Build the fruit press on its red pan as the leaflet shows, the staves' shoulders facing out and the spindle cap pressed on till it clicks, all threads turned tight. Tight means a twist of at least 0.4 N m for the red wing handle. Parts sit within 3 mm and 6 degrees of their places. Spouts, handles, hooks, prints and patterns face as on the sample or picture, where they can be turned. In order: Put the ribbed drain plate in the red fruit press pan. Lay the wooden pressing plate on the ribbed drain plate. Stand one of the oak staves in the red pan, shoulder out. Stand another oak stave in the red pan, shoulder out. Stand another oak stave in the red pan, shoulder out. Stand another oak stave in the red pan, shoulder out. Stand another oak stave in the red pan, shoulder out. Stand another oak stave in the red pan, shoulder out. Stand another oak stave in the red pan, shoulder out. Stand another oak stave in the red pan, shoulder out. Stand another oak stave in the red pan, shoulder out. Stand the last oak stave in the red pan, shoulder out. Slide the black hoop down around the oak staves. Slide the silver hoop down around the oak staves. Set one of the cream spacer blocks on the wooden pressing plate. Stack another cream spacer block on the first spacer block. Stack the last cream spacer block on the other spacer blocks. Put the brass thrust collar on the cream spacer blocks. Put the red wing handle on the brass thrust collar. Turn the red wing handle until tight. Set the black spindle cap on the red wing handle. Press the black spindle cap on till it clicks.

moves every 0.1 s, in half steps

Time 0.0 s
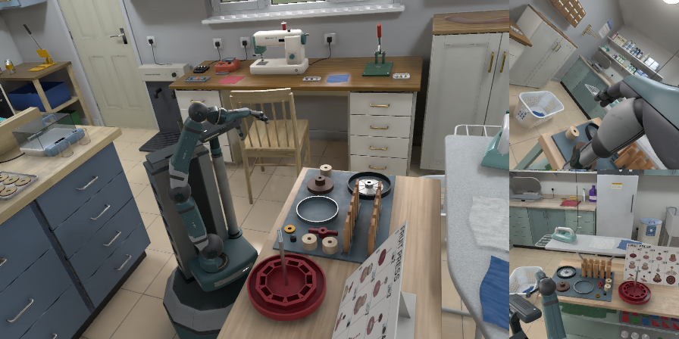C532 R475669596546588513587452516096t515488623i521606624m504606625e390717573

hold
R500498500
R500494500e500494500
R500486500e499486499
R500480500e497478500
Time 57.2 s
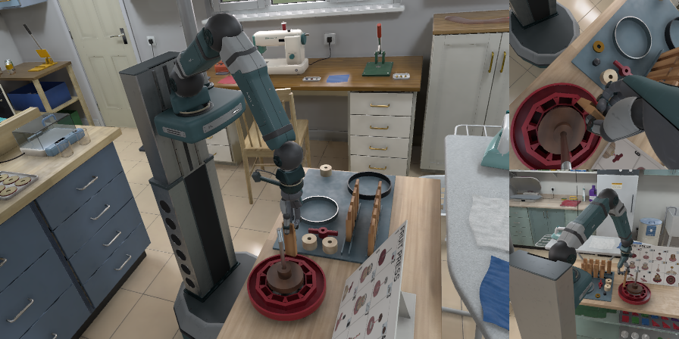C532 R497683454478580444529560574000t518553618i522565594m504568600e472553504

R500500497500490500500
hold
hold
R501510496
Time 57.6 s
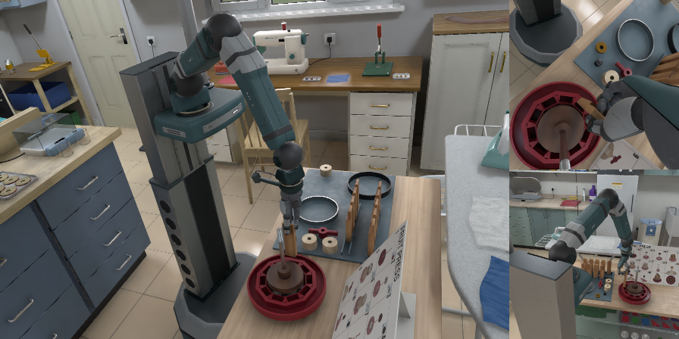C532 R497683454479580443528560575000t518553618i522565594m504568600e472553504

R503520489501498501500
R503522489
R501520493
R503518497
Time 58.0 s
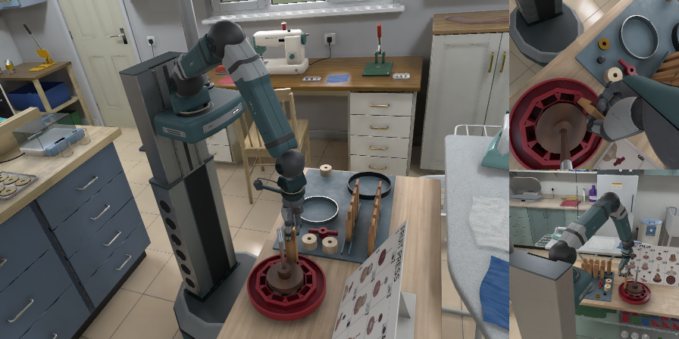C532 R498688452479580444527560576000t518553618i522565594m504568600e473557501

R501518499
R500518500
R499516501
R497516506
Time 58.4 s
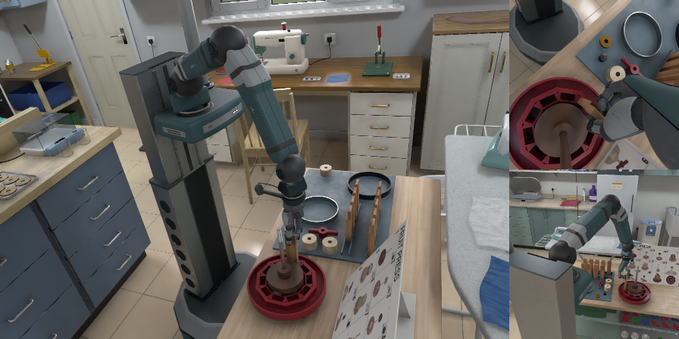C532 R498691452479580444527560576000t518553618i522565594m504568600e474560500

R496516507
R499516504
R500514503
R499510501
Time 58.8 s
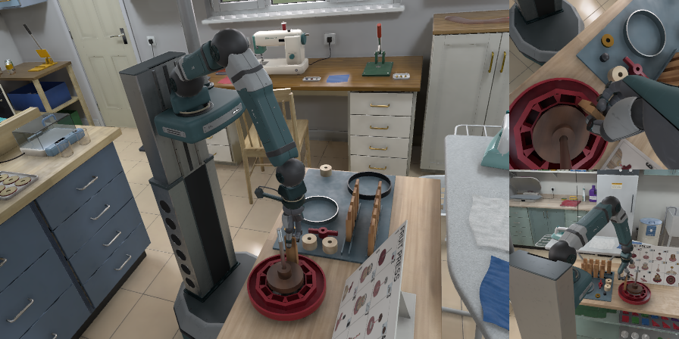C532 R497695453479580444527560575000t518553618i522565594m504568600e474562499

hold
R500502500
hold
Rt503488505m500499500
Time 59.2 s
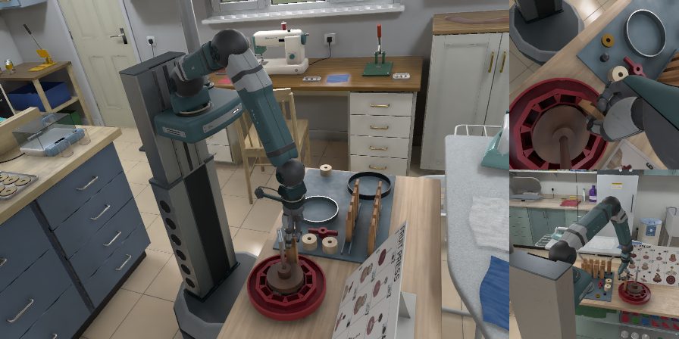C532 R497695453480580444527560575000t518553618i522565594m504568600e474562499

Rt502483506
Rt503483506
Rt502486504i500501499m500501500
Rt498495501
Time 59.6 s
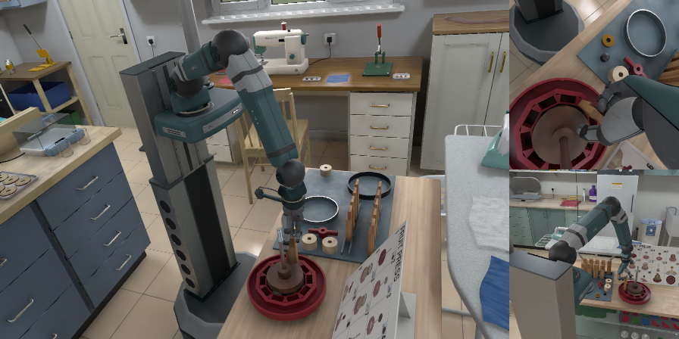C532 R497695453479580444527560575017t521534625i522565594m504567600e474563499

Rt496500500
Rt495503499
Rt497504499
Rt498501500
hold
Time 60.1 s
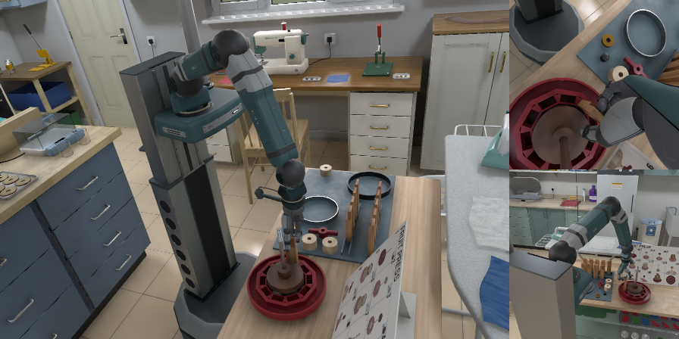C532 R497695453479580444527560575015t515537624i522565594m504568600e474563499

hold
R500484503
R501468507500498500500
R503458506
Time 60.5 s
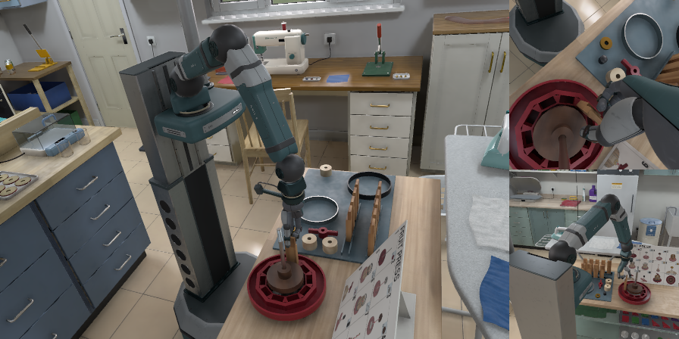C532 R498691454480580443526560576015t515536625i522565594m504568600e474560501

R503456503500498500500
R516460507500492500500
R532470516500482500500
R555482527500468500500
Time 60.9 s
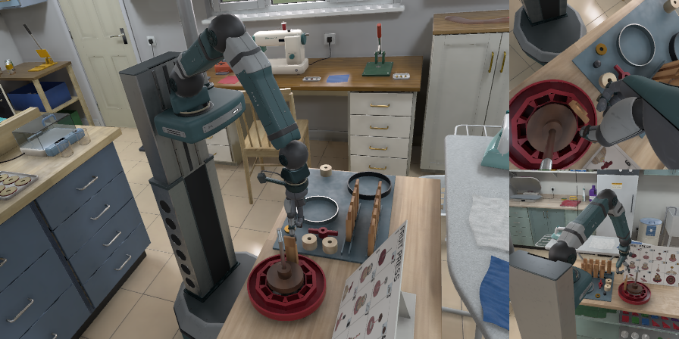C532 R503683456486580442519560578015t515536625i522565594m504568600e474554505

R572494539500458500500
R587502551500448500500
R596506563500442500500
R596506571500440500500
